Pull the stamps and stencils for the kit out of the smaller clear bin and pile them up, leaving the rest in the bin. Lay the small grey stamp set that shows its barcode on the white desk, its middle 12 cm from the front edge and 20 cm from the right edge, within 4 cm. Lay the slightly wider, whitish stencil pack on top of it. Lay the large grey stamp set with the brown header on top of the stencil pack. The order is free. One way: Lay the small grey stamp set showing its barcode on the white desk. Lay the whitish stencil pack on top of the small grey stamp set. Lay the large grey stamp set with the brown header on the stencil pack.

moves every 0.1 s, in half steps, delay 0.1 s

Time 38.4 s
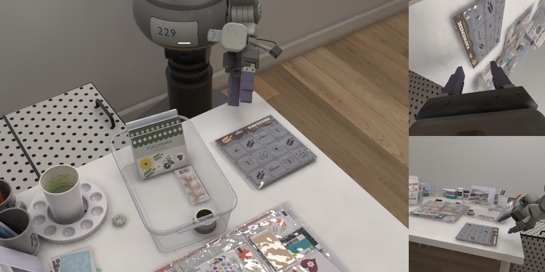C544 R516729521492564424539432438060e506610572

R501432522
hold
hold
R500496500
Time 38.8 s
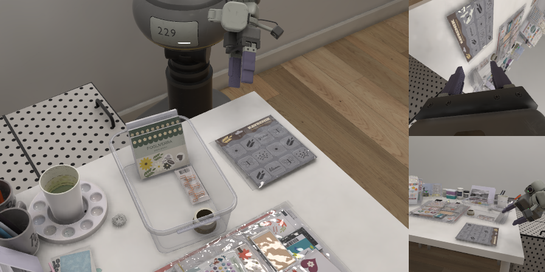C544 R517719524492564424539432438060e504599581

hold
hold
hold
hold
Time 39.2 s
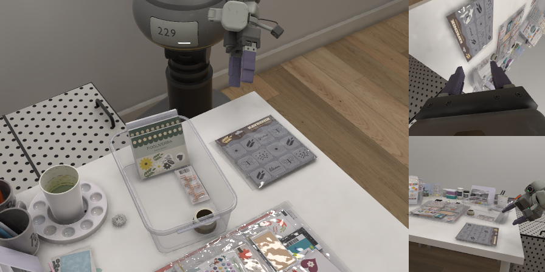C544 R517718524492564424539432438060e504599582

hold
hold
hold
hold
